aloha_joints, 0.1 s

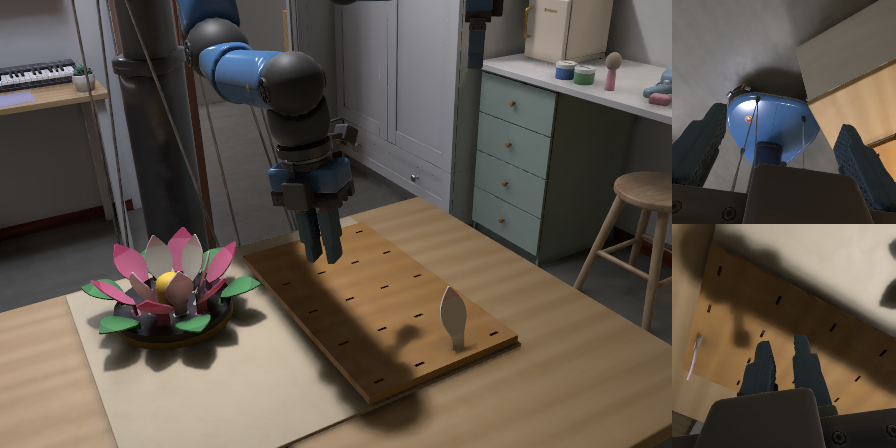R joints 54 17 83 5 -94 51, 383 -590 160, 13 -2 -99, -96 24 -14, 19. L joints -22 32 82 0 -113 21, 571 22 279, 0 0 -100, 0 -100 0, 94. Torso joints 836. Base. Camera 552 -1325 581, -18 87 -45, 98 19 -3
[-0.376, 0.552, 1.429, -0.003, -1.979, 0.375, 1.00, 0.935, 0.294, 1.447, 0.095, -1.642, 0.887, 0.20, 0.836, 0.000, 0.000, 0.000]

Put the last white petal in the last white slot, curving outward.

[-0.376, 0.552, 1.429, -0.002, -1.979, 0.375, 1.00, 0.810, 0.306, 1.408, 0.029, -1.500, 1.278, 0.20, 0.836, 0.000, 0.000, 0.000]
